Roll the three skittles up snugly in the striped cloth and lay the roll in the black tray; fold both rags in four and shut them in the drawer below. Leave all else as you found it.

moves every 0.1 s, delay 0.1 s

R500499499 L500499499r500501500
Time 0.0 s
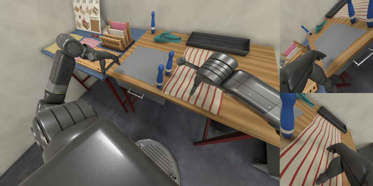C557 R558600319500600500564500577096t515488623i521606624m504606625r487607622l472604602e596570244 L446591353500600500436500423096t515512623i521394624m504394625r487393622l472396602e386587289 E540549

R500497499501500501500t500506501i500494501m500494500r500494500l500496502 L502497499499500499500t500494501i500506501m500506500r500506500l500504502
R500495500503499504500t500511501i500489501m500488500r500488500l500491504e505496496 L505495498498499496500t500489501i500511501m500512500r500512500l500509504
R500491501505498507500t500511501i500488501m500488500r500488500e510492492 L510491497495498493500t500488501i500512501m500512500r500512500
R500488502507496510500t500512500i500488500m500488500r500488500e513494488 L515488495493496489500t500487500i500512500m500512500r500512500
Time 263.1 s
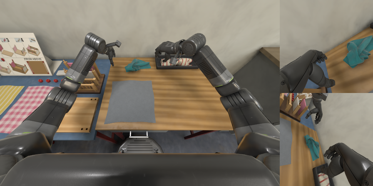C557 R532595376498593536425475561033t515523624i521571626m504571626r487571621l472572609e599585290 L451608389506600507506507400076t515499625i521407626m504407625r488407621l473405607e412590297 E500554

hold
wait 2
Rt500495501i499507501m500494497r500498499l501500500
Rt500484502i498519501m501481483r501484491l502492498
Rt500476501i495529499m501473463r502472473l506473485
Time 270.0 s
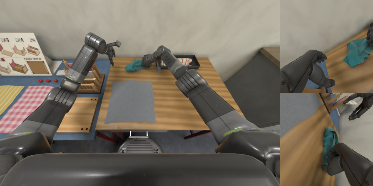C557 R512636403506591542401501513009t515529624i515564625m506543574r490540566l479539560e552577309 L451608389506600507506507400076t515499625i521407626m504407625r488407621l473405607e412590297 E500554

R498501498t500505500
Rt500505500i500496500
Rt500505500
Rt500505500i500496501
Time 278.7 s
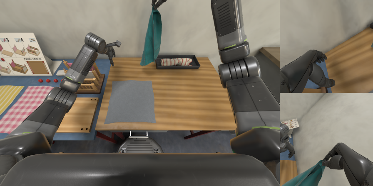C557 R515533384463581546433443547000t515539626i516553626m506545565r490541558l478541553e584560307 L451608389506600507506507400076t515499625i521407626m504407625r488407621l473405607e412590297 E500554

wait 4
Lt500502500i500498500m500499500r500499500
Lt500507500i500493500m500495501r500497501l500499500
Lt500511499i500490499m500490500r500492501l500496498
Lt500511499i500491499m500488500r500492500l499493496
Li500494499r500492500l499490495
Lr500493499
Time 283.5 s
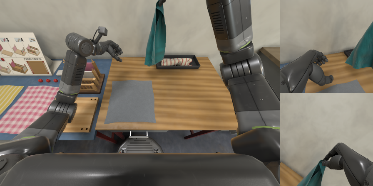C557 R520527375478582553490444582000t516539626i516553626m506545565r490541558l478541553e585558308 L470585368559580513509509401050t515486624i521421626m504421626r488420621l473418609e411601288 E500554

R502495492498511504500 L515491488501499490500
R502495493497511503500 L515492488501499490500
R503496493497511503500 L514491489501498491500
R503496494497510503500 L513492490501499492500
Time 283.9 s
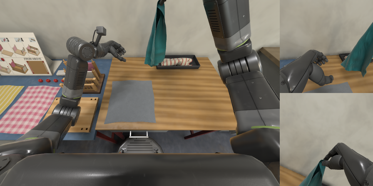C557 R520526372482583553505447585000t516539626i516553626m506545565r490541558l478541553e582556309 L476581364569571515512509401050t515486624i521421626m504421626r488420621l473418609e413605286 E500554

R502496494498509503500 L512493492501499492500
R501497495499506502500 L509496494501499494500
R501498497499504501500 L507497495500499496500
R501498498499502501500
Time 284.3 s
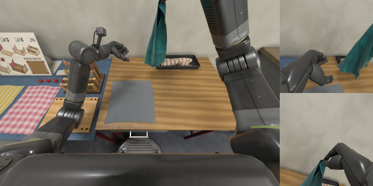C557 R521525371484583553516449585000t516539626i516553626m506545565r490541558l478541553e579553310 L481579361574565517514509401050t515486624i521421626m504421626r488420621l473418609e417608284 E500554

hold
hold
hold
hold
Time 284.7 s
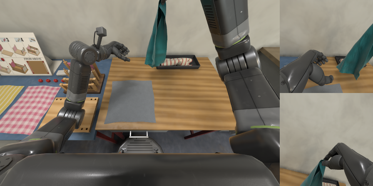C557 R521525371484584552518450585000t516539626i516553626m506545565r490541558l478541553e579553310 L481579361575564517515508401050t515486624i521421626m504421626r488420621l473418609e417608284 E500554

hold
L501499499
hold
hold
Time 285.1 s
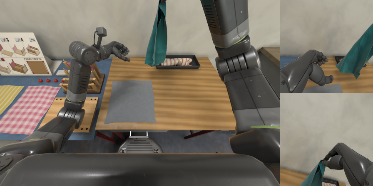C557 R521525371484584552517450585000t516539626i516553626m506545565r490541558l478541553e579553310 L481579361575564517515508401050t515486624i521421626m504421626r488420621l473418609e417608284 E500554

hold
hold
hold
hold
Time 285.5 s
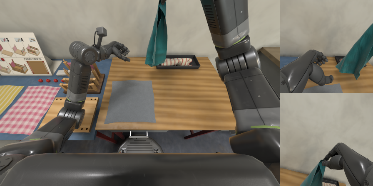C557 R521525371484584552517450585000t516539626i516553626m506545565r490541558l478541553e579553310 L481579361575564517515508401050t515486624i521421626m504421626r488420621l473418609e417608284 E500554

hold
hold
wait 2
L505499495500499500500t500498500i500502500m500502500r500502500l500501500
L510499489500497500500t500499500i500501500m500501500r500505500l500505500
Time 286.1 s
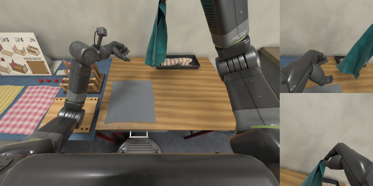C557 R521525371484584552517450585000t516539626i516553626m506545565r490541558l478541553e579553310 L481579361575564517515508401050t515486624i521421626m504421626r488420621l473418609e417608284 E500554

L516499483500495501500t500494499i500503499m500502499
L521499480500493501500t500498500i500503500m500503500r500501500l500501500
L525498480500491501500t500498500i500502500m500501500r500501500l500501500
L527499481500490501500t500494500i500504500m500502500
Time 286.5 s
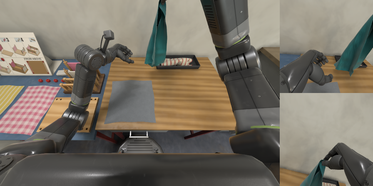C557 R521525371484584552517450585000t516539626i516553626m506545565r490541558l478541553e579553310 L488579355573565522522508403043t515482624i521424625m504424625r488424622l473422609e421610283 E500554

L527499484500490501500t500499500i500501500m500501500e517499506
L526499487500490501500t500494499i500504499m500503499e510493510
L525498490500490501500t500502500i500499500m500501500e508488515
L524499492500491501500e510488516
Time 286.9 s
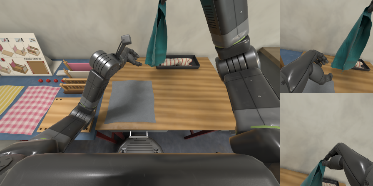C557 R521525371484584552517450585000t516539626i516553626m506545565r490541558l478541553e578553310 L498579350569565532535509407036t515478624i521428625m504426625r488425622l473423609e428611285 E500554

L524500495500494501500e509487516
L524502498500496501500e506486515
L523506503e503486514
L522509509e502487512
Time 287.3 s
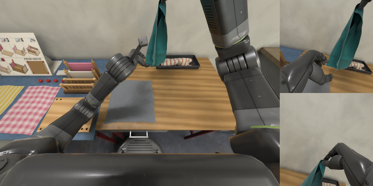C557 R521525371484584552517450585000t516539626i516553626m506545565r490541558l478541553e578553310 L507580349565566537543509410040t515480624i521426625m504425625r488425622l473423609e431606291 E500554

L519511513e504492508
L517510513e507496504
L512509510
L508505507
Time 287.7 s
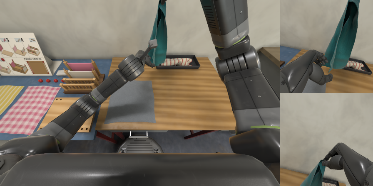C557 R521525371484584552517450585000t516539626i516553626m506545565r490541558l478541553e578553310 L514584354565567537543509410040t515480624i521426625m504425625r488425622l473423609e433602294 E500554

hold
L501500500
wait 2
Lt500496500i500505500m500505500r500505500l500504500
hold
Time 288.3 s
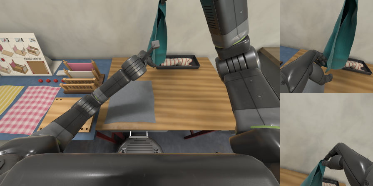C557 R521525371484584552517450585000t516539626i516553626m506545565r490541558l478541553e579553310 L516585355565567537542509410040t515480624i521426625m504425625r488425622l473423609e434603295 E500554

Lt500496500i500505500m500505500r500505500l500505500
Lt500496500i500505500m500505500r500505500l500505500
Li500505500m500505500r500505500l500505500
Lt500496500i500505500m500505500r500505500l500505500
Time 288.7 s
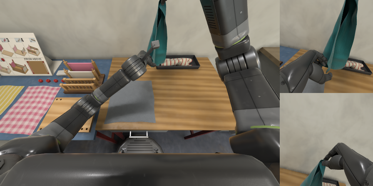C557 R521525371484584552517450585000t516539626i516553626m506545565r490541558l478541553e578553310 L516585355565567537542509410029t515476624i521432625m504432625r488431622l472429609e434603295 E500554

Lt500496500i500505500m500505500r500505500l500505500
Lt500496500i500505500m500505500r500505500l500505500
Lt500496500i500505500m500505500r500505500l500505500
Lt500496500i500505500m500505500r500505500l500506500
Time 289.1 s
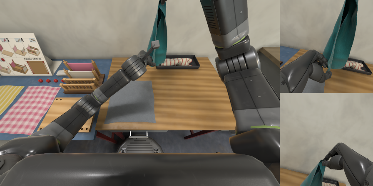C557 R521525371484584552517450585000t516539626i516553626m506545565r490541558l478541553e578553310 L516585355565567537542509410018t515471624i521438625m504438625r488438622l472435609e434603295 E500554

Lt499496500i500505500m500505500r500505500l500506500
Lt499496500i500506500m500505500r500505500l500506500
Lt500496500i500506500m500505500r500505500l500506500
Lt500495500i500506500m500505500r500505500l501506500
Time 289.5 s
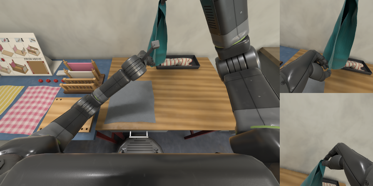C557 R521525371484584552517450585000t516539626i516553626m506545565r490541558l478541553e578553310 L516585355565567537542509410007t515467624i521444626m504444625r488444622l472442609e434603295 E500554

Lt500495500i500506499m500505500r500505500l501506500
Lt500495500i500505499m500505500r500505500l501505500
Lt500494500m500505500r500505500
Lt500493500
